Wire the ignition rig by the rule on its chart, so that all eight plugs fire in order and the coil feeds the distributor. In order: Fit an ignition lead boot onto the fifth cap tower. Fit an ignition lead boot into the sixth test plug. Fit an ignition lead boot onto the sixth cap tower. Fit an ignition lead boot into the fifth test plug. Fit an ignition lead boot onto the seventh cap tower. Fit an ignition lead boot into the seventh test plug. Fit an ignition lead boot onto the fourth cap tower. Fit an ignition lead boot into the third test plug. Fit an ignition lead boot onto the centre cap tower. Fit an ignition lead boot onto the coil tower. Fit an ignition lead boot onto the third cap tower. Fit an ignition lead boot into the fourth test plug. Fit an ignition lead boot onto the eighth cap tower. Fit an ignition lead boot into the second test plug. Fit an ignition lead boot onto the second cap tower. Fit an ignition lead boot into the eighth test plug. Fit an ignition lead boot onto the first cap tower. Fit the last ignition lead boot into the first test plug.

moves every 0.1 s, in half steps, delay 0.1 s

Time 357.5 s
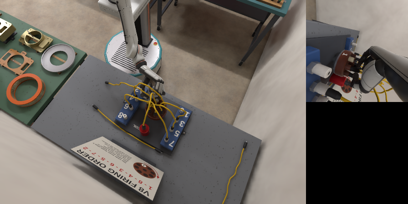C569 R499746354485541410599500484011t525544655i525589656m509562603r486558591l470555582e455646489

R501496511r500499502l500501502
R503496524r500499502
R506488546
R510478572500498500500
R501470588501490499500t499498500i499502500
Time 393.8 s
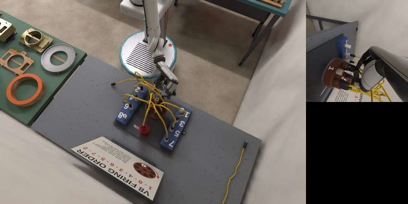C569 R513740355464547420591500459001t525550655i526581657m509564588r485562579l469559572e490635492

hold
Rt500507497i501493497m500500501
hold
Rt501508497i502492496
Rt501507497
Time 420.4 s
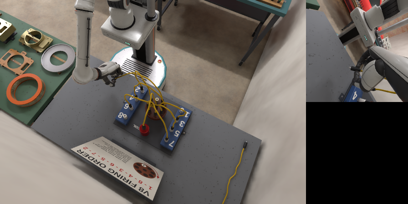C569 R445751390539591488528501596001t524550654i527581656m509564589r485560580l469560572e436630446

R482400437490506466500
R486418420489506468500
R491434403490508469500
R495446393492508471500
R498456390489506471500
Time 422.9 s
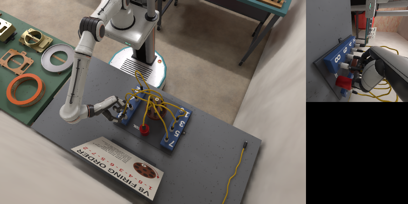C569 R465752333574559468540499592001t524550654i527581656m509564589r486561579l469560572e429674417

R513504504
R510504504500500497500t502515494i502485493
R499502504499500486500
R487502505497502473500
R482504502497502465500
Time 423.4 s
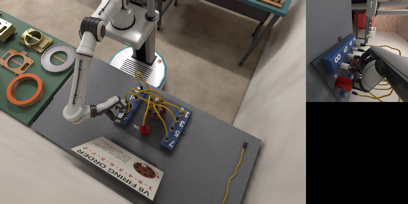C569 R466753334578553467540497591001t524550654i527580656m509564589r486561579l469560572e427677416

R485504502496502466500
R490504502496500478500
hold
R500502503
hold
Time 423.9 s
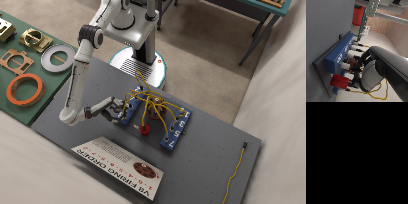C569 R464752334586537465540491591001t524550654i527581656m509564589r486561579l469560572e424686416

R500502503
R501508501501500499500
R501512501504500496500
R500516500506500497500
R500520500506500497500
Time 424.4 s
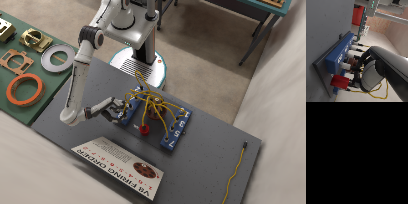C569 R464752333587537466540489591001t523550654i527581656m509564589r486561579l469560572e424688415

R501520501
R500518503
hold
hold
hold
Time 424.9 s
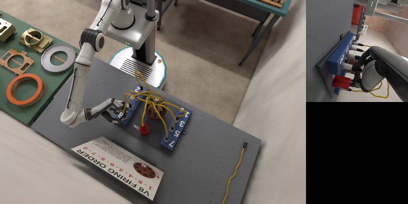C569 R464754333587537466541487590000t521552653i527582656m509564589r486561579l469560572e424692415

R501508501
R501502501
R501498501
R501496501
R501496501
hold
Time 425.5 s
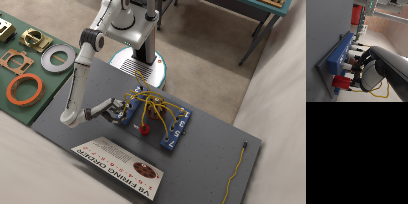C569 R464754333587537467541486590000t523551653i527582656m509564589r486561579l469560572e424692415

hold
Rt501507497i500492496
R500498500t499500500i500499500
Rt500499500i500501500
R497498500t501498500i501501500
Rt501498500i500501500
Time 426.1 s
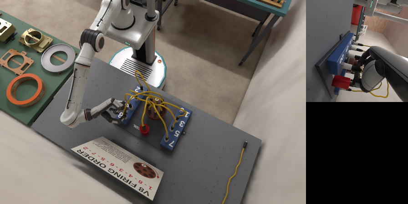C569 R464754333587537467540486590003t522550654i527584657m509564589r486561579l469560572e424693415

R497498503t500497500i500501500
R488496508t501495500i499505499m500499506r500498505l501498504
R471492514t501496501i498506499m500499508l500498504
R446482527t501497501i498505499m500500508r500496506l501497508
R426468533504502501500t501498501i499502500m500500508r500498507l500499505
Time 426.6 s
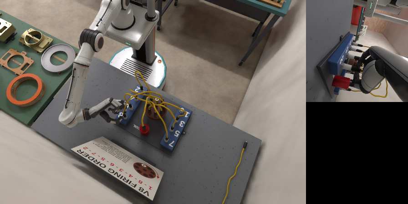C569 R459753334587536467540486590011t524545654i525590656m509563596r486559584l469558576e420690416

R420434525518512513500t500498500m500499507r500499506l501500505
R428398508531522525500m500499506r500501505l501500502
R448372488533526532500t500499500m500500503r500500503l501500502
R469368472526526534500m500500502r500500503l500500502
R485364460519524533500l500500502
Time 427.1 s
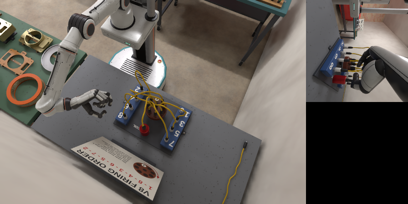C569 R442734336574556463556478580013t524542654i525592656m509562604r486557592l470556582e416672422

R495366458511524529500l500499502
R502366456508530527500l501499501
R505368456507534522500
R505384462501534517500
R503404467498530511500
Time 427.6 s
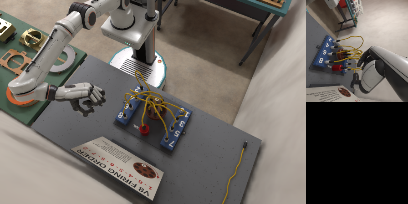C569 R439699324545578457579488559013t524542655i525592656m509562605r486557594l470556584e421661424

R502432477497522506500
R499460486497514503500
R498480493
hold
hold
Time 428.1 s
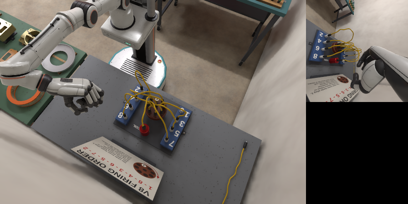C569 R439683318531581450589494544013t524542655i525592656m509562605r486557594l470556584e423660425

hold
hold
hold
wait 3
R500498506 B500501500
B499505500
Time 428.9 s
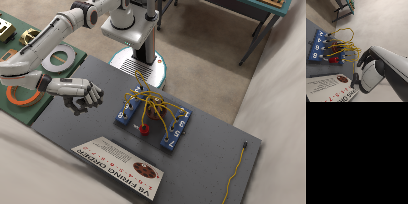C569 R439684317531581450589494545013t524542655i525592656m509562605r486557594l470556584e423659425

B497511500
B496517500
B494522500
B493527500
B492533500
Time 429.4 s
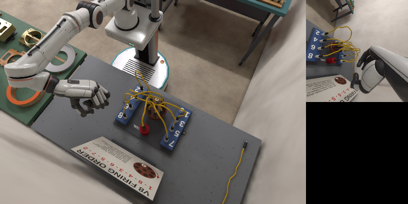C569 R449684315531581450589493545013t524542655i525592656m509562605r486557594l470556584e433659423

R500498503 B491538500
B490543500
B488547500
B487551500
B486555500
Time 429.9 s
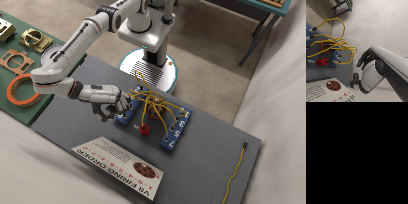C569 R473684309531581450589493545013t524542655i525592656m509562605r486557594l470556584e457660417

B486558501
B485561501
B485563500
B484566500
B483569500
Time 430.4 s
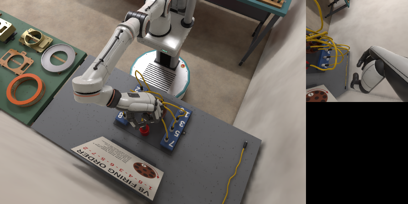C569 R503683302531581450589493545013t524542655i525592656m509562605r486557594l470556584e484660410

B483570500
B483570500
B482571500
B482571500
B483571500
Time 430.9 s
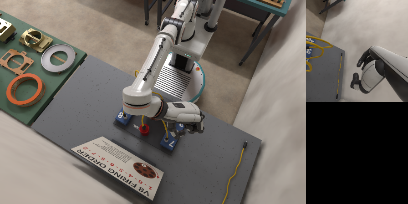C569 R546684292531581450589494545013t524542655i525592656m509562605r486557594l470556584e530660399

B483570501
B483569501
B484565500
B485563500
B485562500
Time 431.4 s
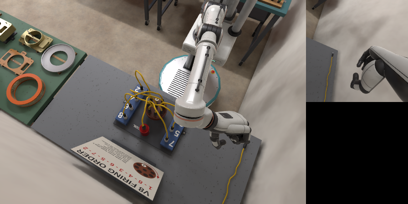C569 R580684283531581450589494545013t524542655i525592656m509562605r486557594l470556584e561660392

B486558500
B486555500
B487550500
B489546500
B490542501
